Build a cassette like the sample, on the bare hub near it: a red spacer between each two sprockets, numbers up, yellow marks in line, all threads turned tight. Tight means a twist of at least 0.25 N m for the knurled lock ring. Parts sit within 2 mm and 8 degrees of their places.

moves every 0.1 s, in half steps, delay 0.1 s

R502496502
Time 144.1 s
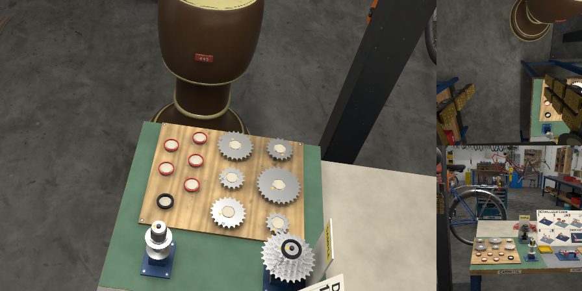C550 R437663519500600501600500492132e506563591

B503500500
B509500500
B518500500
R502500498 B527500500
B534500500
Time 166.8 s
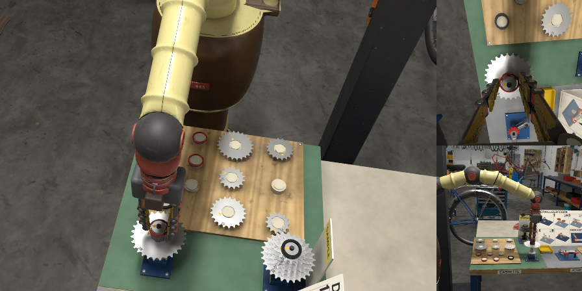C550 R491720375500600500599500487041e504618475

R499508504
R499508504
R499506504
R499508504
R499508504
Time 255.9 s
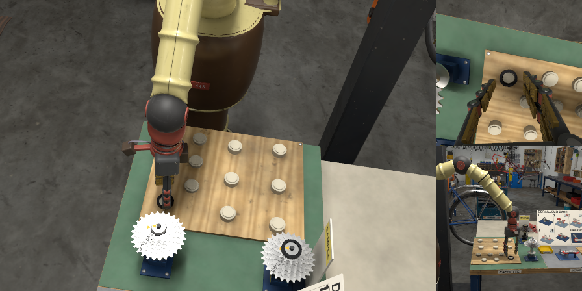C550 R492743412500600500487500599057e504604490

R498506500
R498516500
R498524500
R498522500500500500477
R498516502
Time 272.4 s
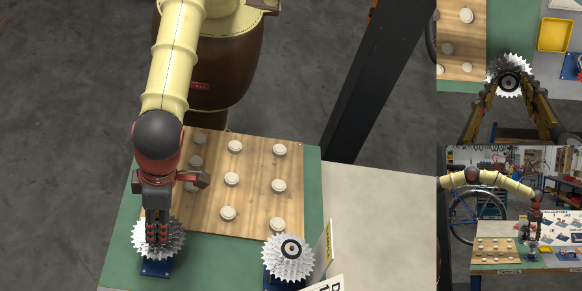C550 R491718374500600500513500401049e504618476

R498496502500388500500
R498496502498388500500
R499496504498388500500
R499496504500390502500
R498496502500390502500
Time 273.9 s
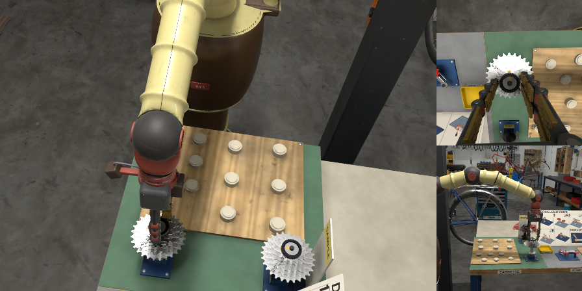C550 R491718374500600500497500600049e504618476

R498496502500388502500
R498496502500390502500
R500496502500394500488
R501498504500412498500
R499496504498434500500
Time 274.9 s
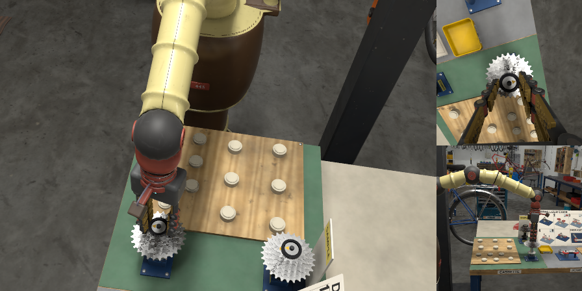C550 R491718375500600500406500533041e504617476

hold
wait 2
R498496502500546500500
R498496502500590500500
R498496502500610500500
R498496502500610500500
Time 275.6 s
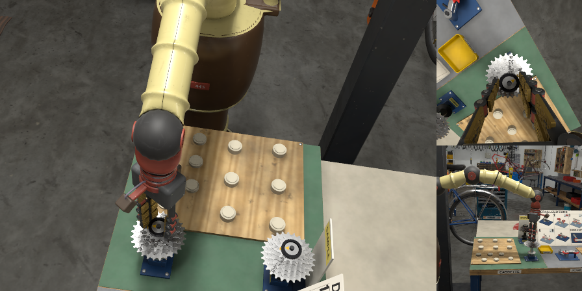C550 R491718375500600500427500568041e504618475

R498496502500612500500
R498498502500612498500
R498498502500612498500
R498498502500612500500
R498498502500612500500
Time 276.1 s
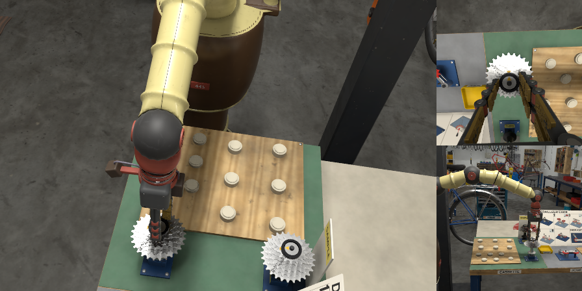C550 R491718375500600500519500598041e504618476

R498498502500612500500
R498498502500612498500
R498498502500612498500
R498498500500612498500
R498498500500610498500
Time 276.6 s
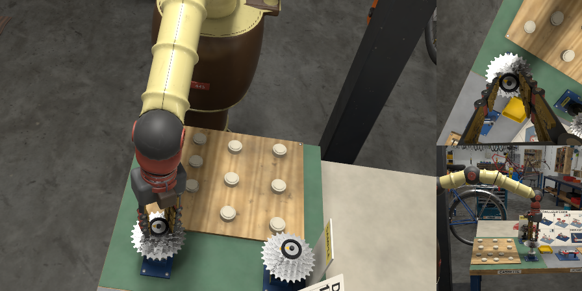C550 R491718375500600500593500536041e504618475

R498498500500610498500
R498498500500612500500
R498498500500612500500
R498498500498612500500
R498498502498612500500
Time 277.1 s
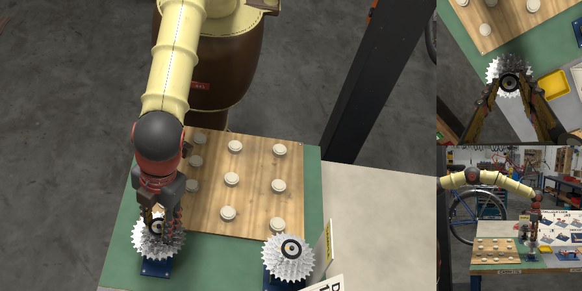C550 R491718375500600501580501440042e504619475

R498498502498612500500
R498498500500612500500
R498498500500612498500
R498498502498612500500
R498496502498612500500
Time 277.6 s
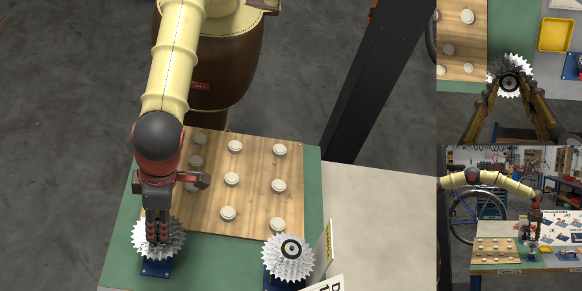C550 R491718375501600501492501400041e504619475

R498498502498612500500
R498498502498612500500
R498498502500612500500
R498498502500608500510
R498496502500588500507
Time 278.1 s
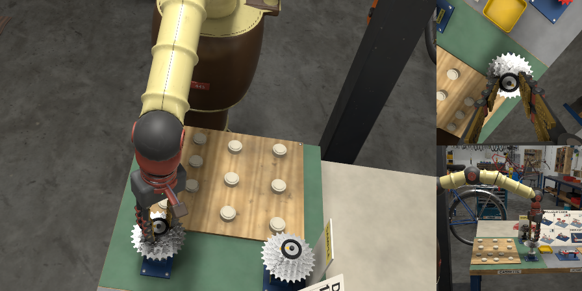C550 R491718375500600501411500454041e504618475

R498496502498564500500
R498496502498536500500
hold
hold
R499498504
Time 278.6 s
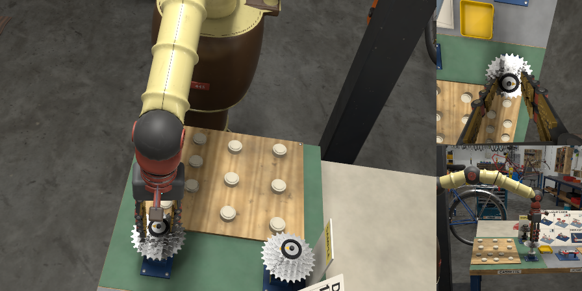C550 R491718374500600500400500493049e504618476

hold
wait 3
R498498502500456500500
R498498502500410500500
R499496504500390500500
R499496504500388500500
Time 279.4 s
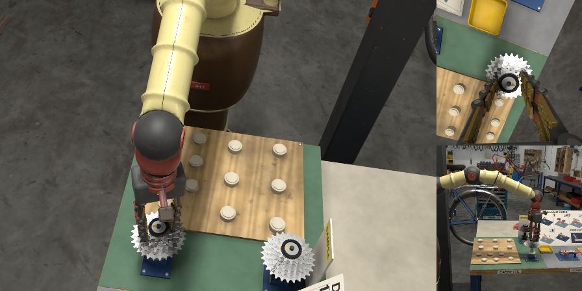C550 R491718374500600500407500462049e504618475

R499496504500388500500
R498496502500388500500
R498496502500388500500
R498496502500388500500
R499496504498390500500
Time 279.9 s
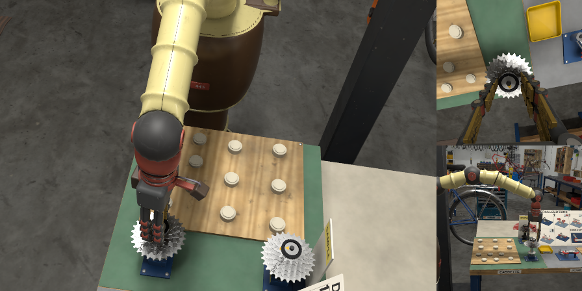C550 R491718374500600500483500401049e504618475

R499496504498390500500
R499496504500388500500
R498498502500388500500
R498498502500388500500
R498496502500388500500
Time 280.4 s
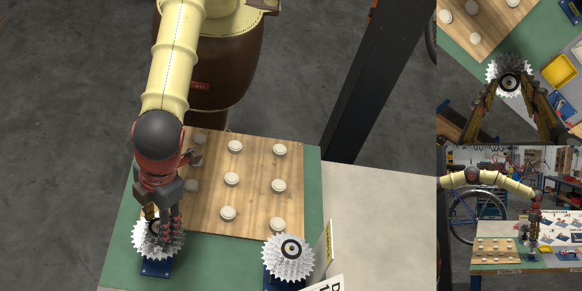C550 R491718374500600500575500433049e504618475

R499496504498388500500
R499496504498390500500
R499496504498390502500
R498496502500388502500
R500496502500388500500
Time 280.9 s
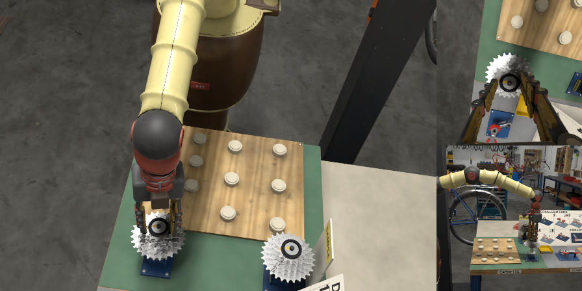C550 R491718375500600500593500537049e504618476

R500498502500388500500
R498496502498390500500
R499496504498390500500
R499494504500388500500
R498496502500388500500
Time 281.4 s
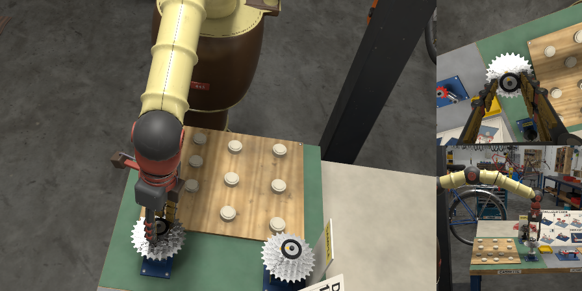C550 R491718375500600500518500598049e504618476

R498498502500388500500
R498498502498388500500
R499496504498388500500
R499494504498394500488
R499496504500412500500
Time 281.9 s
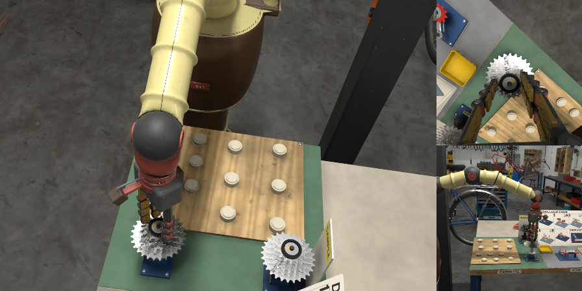C550 R491718374500600500433500574049e504618476

R500498502500436500500
R500498502500464500500
R498496502
hold
hold
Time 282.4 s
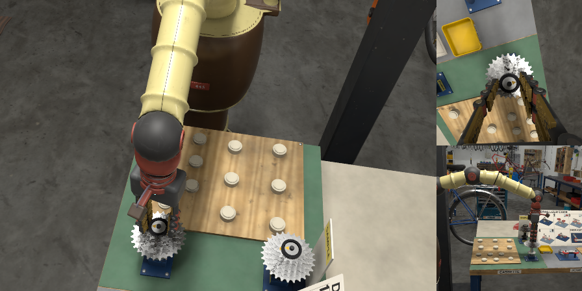C550 R491719374500600500405500533042e504618475

hold
hold
hold
R499496504500546500500
R499496504500590500500
R499496504500610500500
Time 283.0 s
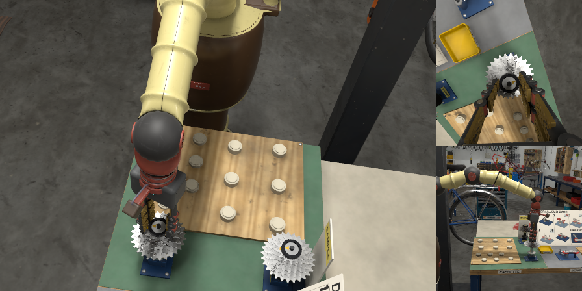C550 R491719374500600500415500552041e504618475

R499496504500610500500
R498496502500612500500
R498496502500612500500
R500496502500612498500
R500496502500612498500
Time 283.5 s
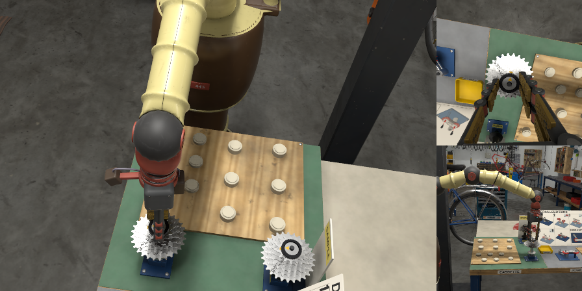C550 R491719375500600500499500600041e504618476

R500496502500612498500
R500496502500612500500
R500496500500612500500
R500496500500612498500
R500496500500610498500
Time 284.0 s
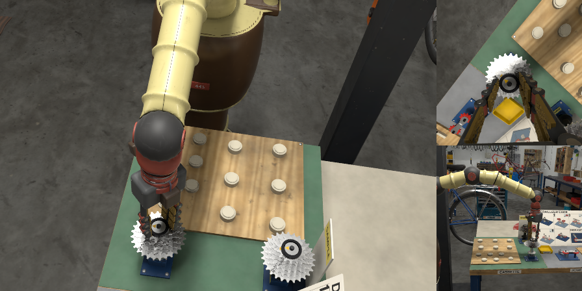C550 R491719375499600501584500554041e504618475

R498496500500610498500
R498496500498612498500
R498496500498612500500
R498496500498612500500
R498496500500612500500
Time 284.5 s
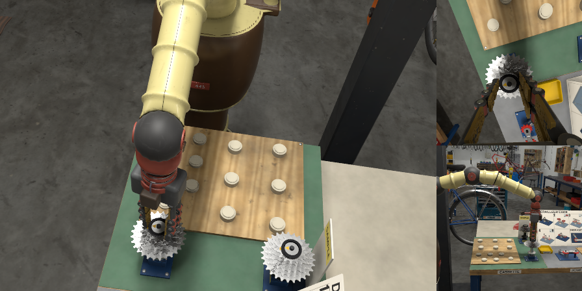C550 R491719375500600501591500458041e504619475

R498496500498612500500
R498496500498612500500
R496496501498612500500
R496496501498612498500
R496496501498612498500
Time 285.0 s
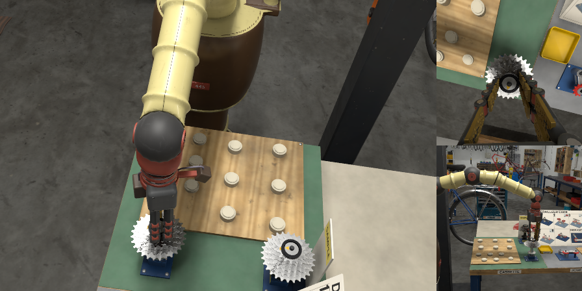C550 R491719375500600501512501401041e504619475

R496496501498612500500
R497496503500612500500
R497496503500610500500
R497496503500610500500
R497496503500608500510
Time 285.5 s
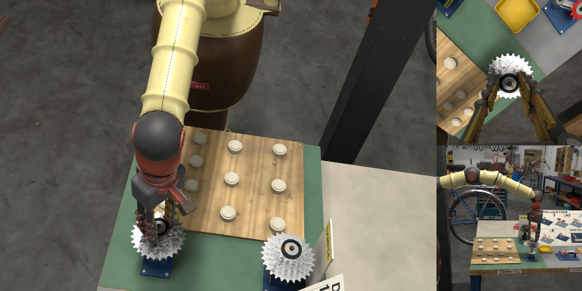C550 R491719374500600500422500437041e504619475

R497496503500590500508
R497496503500566500500
R497496503500536500500
hold
hold
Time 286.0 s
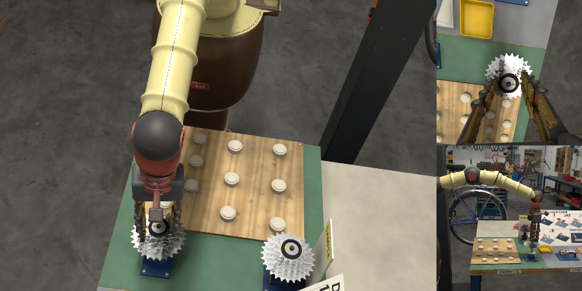C550 R491719374500600500400500493050e504619475

hold
R501496504
hold
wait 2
R498498502500456500500
R498496502500412500500
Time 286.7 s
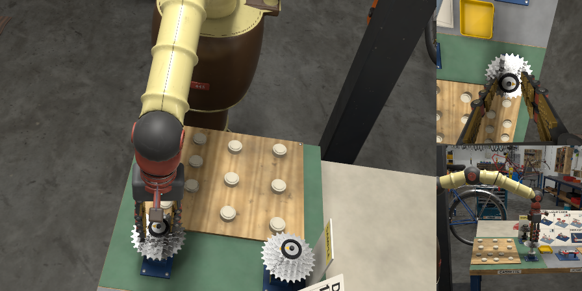C550 R491719374500600500400500492050e504618475

R499496504500392500500
R499496504498392500500
R499496504498392500500
R498496502500390500500
R498496502500390500500
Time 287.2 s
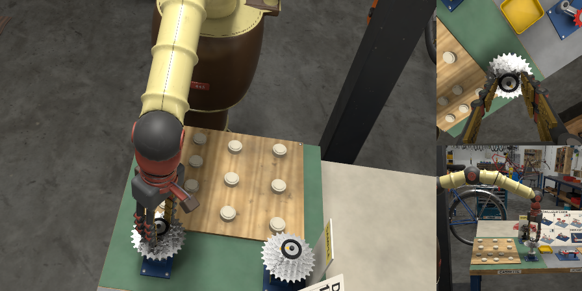C550 R491719375500600500444500417050e504618476

R498498502500390500500
R499496504500392500500
R499496504500392500500
R499496504498392500500
R498496502498390500500
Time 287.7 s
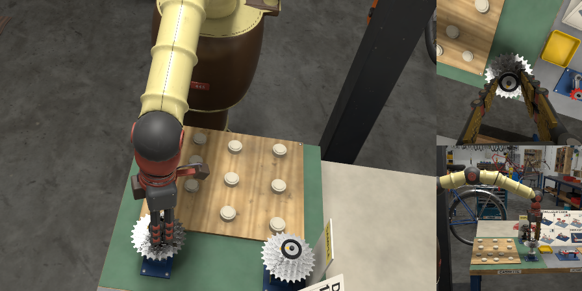C550 R491719374500600500538500408050e504619475

R498496502500390500500
R498496502500392502500
R498498502500392502500
R501496504500390500500
R501496504500390500500
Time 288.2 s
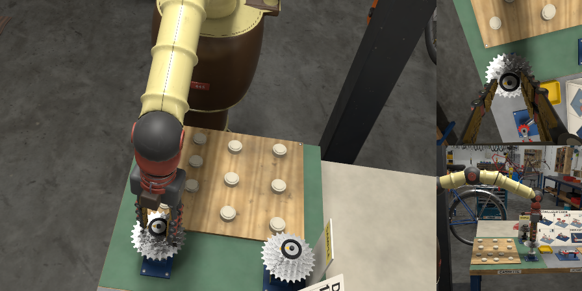C550 R491719374500600500598500481050e504619475

R499496504498392500500
R499496504498392500500
R498496502500390500500
R498496502500390500500
R498498502500392500500
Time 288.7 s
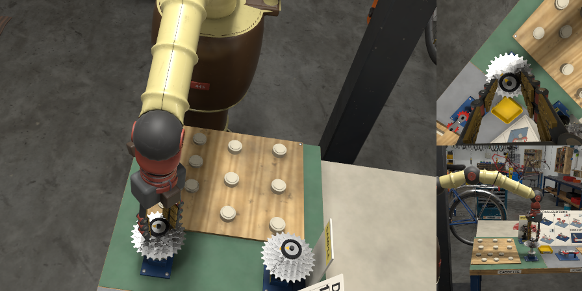C550 R491718375500600500569500572050e504618476

R499496504498392500500
R499496504498390500500
R499494504498390500500
R498496502500396502460
R498496502500414502460
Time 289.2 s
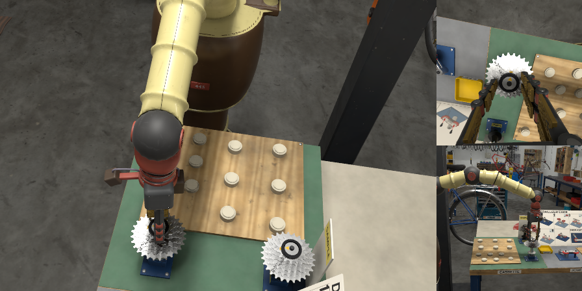C550 R491718375500600500477500597050e504618476

R500498502500436500460
R501496504500466498500
R499496504500488500500
R499496504500498500460
R498496502500500500490
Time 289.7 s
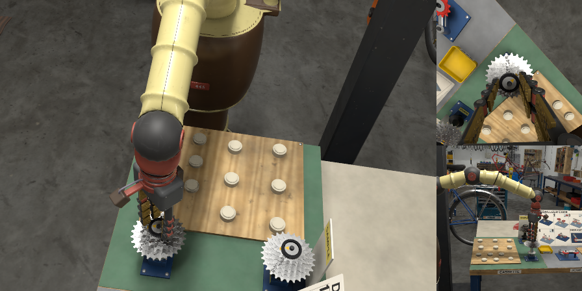C550 R491718374500600500434500576042e504619475

R498496502500500500490
R498496502498500500490
Re499510486
hold
hold
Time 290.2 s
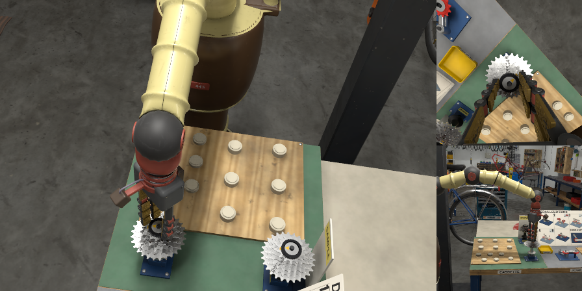C550 R491718374500600500434500575041e504618475

hold
R498496502500548498500
R498496502500594498500
R498496502500614500500
R498496502500614500500
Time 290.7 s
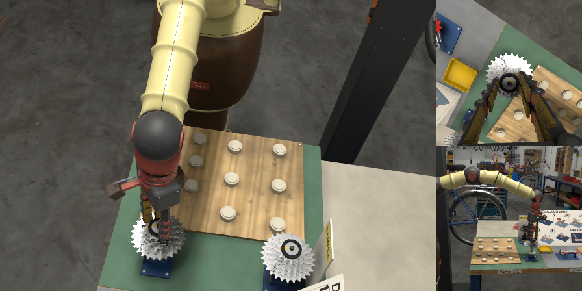C550 R491718375500600500462500592041e504618475

R498496502500614500500
R498496502500614498500
R498496502500616498500
R498496502500616500500
R500496500500614500500
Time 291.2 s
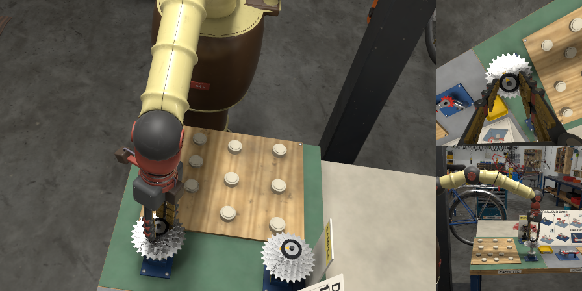C550 R491718375500600500560500580041e504618476

R498496500500614498500
R498496500500616498500
R498496500500616498500
R498496500500614498500
R498496500498614500500
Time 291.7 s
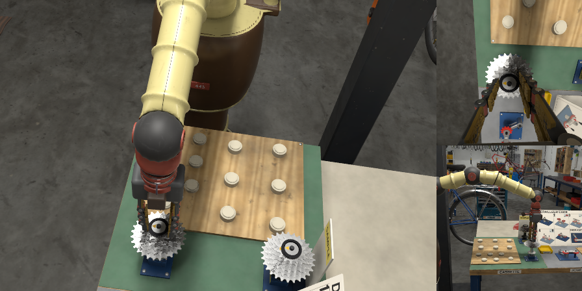C550 R491719375500600501599500488041e504619475

R498496500498616500500
R498496500498618500500
R498496500498618500500
R496498501500618498500
R498498502500618498500
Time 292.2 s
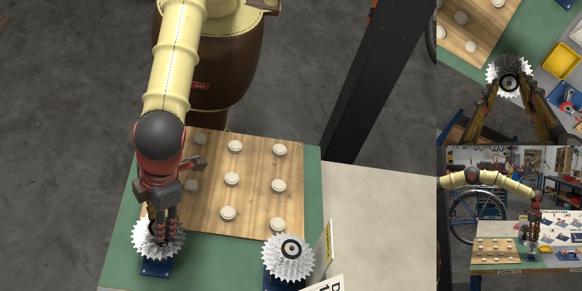C550 R491719375499600500541501409042e504619475

R496496501500618500500
R498496502500616500500
R498496502498616500500
R497496503498618500500
R498496500498614500500
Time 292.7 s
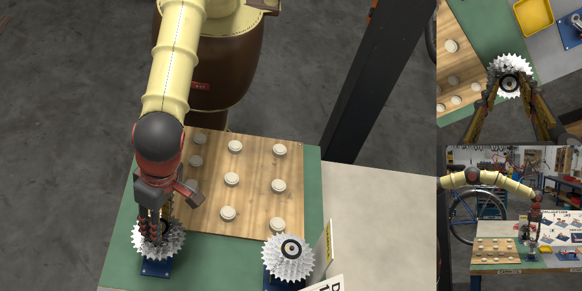C550 R491719375500600501442501418042e504619475

R498496502498594500500
R498496502500570500500
R497496503500540500500
hold
hold
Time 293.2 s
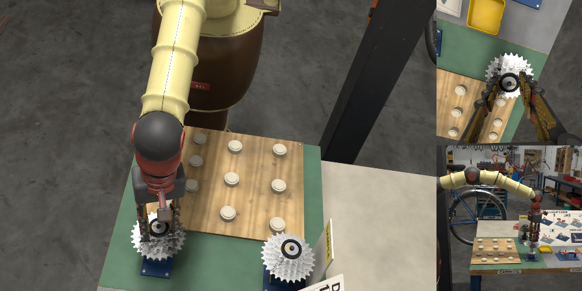C550 R491719375500600501403500477042e504619475

hold
R498496502498506500500
R498496502498512500500
hold
hold
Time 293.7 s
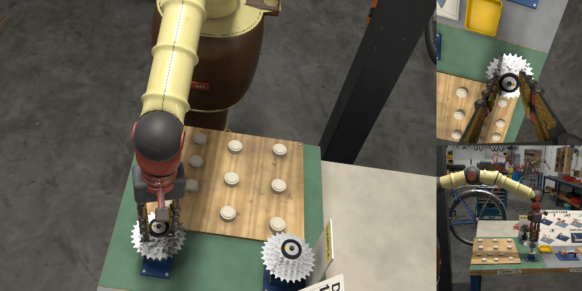C550 R491719375500600500402500481041e504618475

hold
R497496503500502500516
hold
hold
hold
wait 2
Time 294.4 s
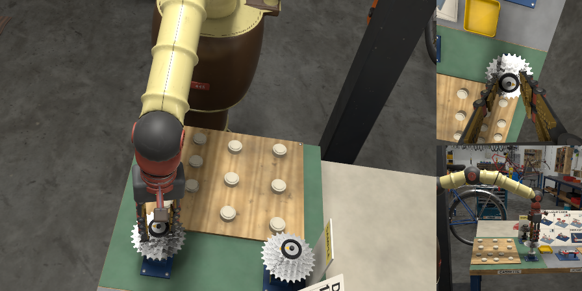C550 R491719374500600500402500483047e504618475

hold
hold
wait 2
R501484504
R499464506500500500540
R502434516500500500540
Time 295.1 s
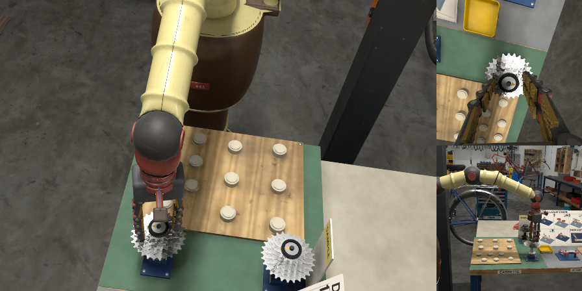C550 R491718374500600500401500483057e504618476

R503416532500500500540
R507410558500500500540
R510420584500500500540
R511436594500500500538
R510452592
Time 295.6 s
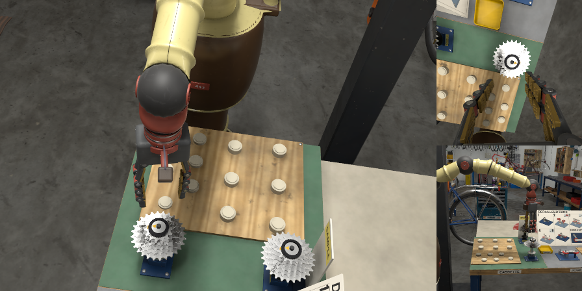C550 R492699385500600499401500483070e505601488

R509468578
R508480562
R505486542
R502492528
hold
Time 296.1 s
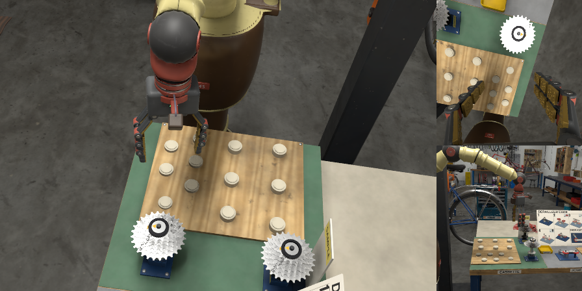C550 R495691403500600499401499483100e507587503

R499496506
hold
hold
hold
hold
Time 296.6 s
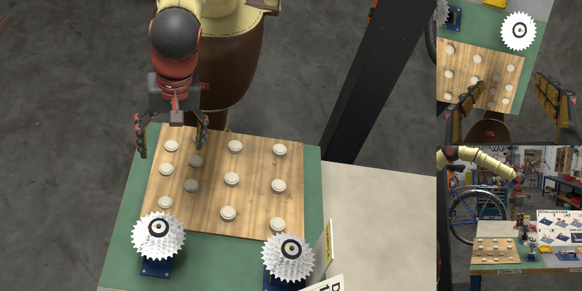C550 R495691405500600500401500483100e508586504

hold
hold
hold
hold
hold
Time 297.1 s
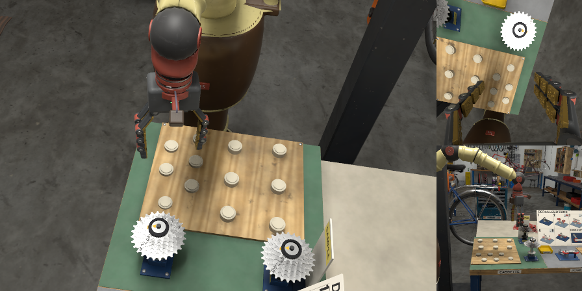C550 R495691405500600500401500483100e508586504

done
